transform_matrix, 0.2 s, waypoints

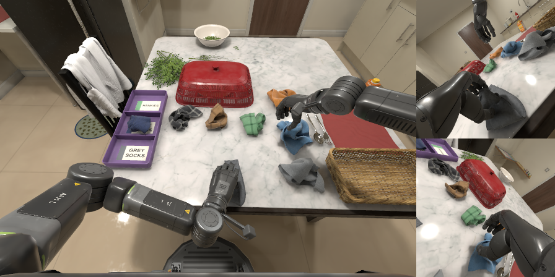R 513 -273 161, 0 0 -100, 94 34 0, 40, tips 15 20 124, 21 74 125, 4 74 125, -12 75 122, -28 77 109. L 338 -80 43, 45 -18 -87, -81 32 -49, 47, tips 14 -16 124, 21 -78 125, 4 -78 125, -13 -78 121, -28 -80 110. Base. Head 0 52. Camera 77 -2 644, 60 0 -80, 0 -100 0
right matrix: -0.341 0.940 0.000 0.513 0.940 0.341 -0.003 -0.273 -0.002 -0.001 -1.000 0.161; gripper: 0.040; thumb: 0.015 0.020 0.124; index: 0.021 0.074 0.125; middle: 0.004 0.074 0.125; ring: -0.012 0.075 0.122; little: -0.028 0.077 0.109
left matrix: -0.367 -0.813 0.453 0.338 -0.930 0.320 -0.178 -0.080 0.000 -0.487 -0.874 0.043; gripper: 0.047; thumb: 0.014 -0.016 0.124; index: 0.021 -0.078 0.125; middle: 0.004 -0.078 0.125; ring: -0.013 -0.078 0.121; little: -0.028 -0.080 0.110
base: 0.000 0.000 0.000
head: 0.001 0.906

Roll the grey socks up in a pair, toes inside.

right matrix: -0.339 0.941 -0.003 0.512 0.941 0.339 -0.006 -0.273 -0.005 -0.005 -1.000 0.161; ring: -0.012 0.074 0.122; little: -0.028 0.076 0.109
left matrix: -0.367 -0.742 0.562 0.335 -0.930 0.292 -0.221 -0.078 0.000 -0.604 -0.797 0.046; thumb: 0.015 -0.016 0.124; little: -0.027 -0.080 0.109
base: 0.000 -0.001 0.000
head: -0.001 0.904
